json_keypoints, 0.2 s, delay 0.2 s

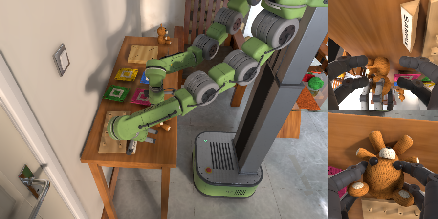R 489 201 873, 0 -11 -99, -11 99 -11, 44, tips 20 -30 145, 18 30 144, -18 31 144, -18 -31 144. L 536 346 871, -18 -58 -80, 96 -27 -2, 43, tips 18 30 131, 18 -29 130, -18 -30 130, -18 30 130. Base. Camera 430 984 1643, 2 -72 -70, -100 -5 2
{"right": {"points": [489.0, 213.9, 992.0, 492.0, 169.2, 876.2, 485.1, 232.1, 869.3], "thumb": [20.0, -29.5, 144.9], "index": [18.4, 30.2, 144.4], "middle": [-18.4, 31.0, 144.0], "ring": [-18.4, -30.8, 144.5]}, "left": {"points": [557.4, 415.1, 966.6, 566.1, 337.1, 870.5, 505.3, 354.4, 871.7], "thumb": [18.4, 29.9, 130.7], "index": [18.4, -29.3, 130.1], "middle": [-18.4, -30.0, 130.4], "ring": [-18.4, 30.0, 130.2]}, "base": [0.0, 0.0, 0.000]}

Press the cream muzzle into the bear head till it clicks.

{"right": {"points": [490.5, 213.5, 999.9, 491.6, 176.5, 883.2, 486.2, 225.1, 878.1], "thumb": [18.1, 14.6, 120.4], "index": [18.4, -28.7, 104.8], "middle": [-18.4, -27.8, 105.3], "ring": [-18.4, 29.2, 104.6]}, "left": {"points": [558.9, 415.6, 966.0, 567.5, 337.4, 870.0, 506.3, 354.9, 871.4], "index": [18.4, -29.6, 130.2], "middle": [-18.4, -29.6, 130.4], "ring": [-18.4, 29.5, 130.3]}, "base": [0.1, -0.1, 0.000]}
